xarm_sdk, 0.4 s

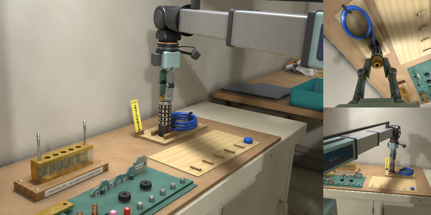R 830 -328 143, 0 0 -100, -88 47 0, 31. Base. Camera 159 579 412, 58 -77 -27, -79 -61 4
arm.set_servo_cartesian([829.5, -327.6, 143.2, 180.0, -0.1, -118.0])
arm.set_gripper_position(278)
base.move(0.0, 0.0, 0.0)

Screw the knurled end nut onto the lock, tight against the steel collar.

arm.set_servo_cartesian([829.5, -327.6, 143.2, 180.0, -0.1, -172.7])
arm.set_gripper_position(214)
